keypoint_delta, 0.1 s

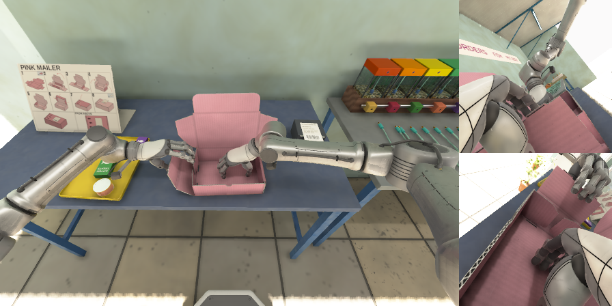R 24 613 438, -2 100 4, -100 -2 4, 76, tips 11 3 133, 25 95 136, 7 95 136, -11 97 132. L -164 529 421, 65 75 6, -75 66 -6, 79, tips 11 -2 134, 25 -96 135, 6 -96 135, -11 -97 131. Base. Head 0 48. Camera 631, 0 74 67, 100 0 0

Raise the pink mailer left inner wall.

R501511500497499500506500499t500503500i500501500m500501500r500500500 L518489501522489503503488501t501493501i500500500m500499500r500500500 B500500500 E501500
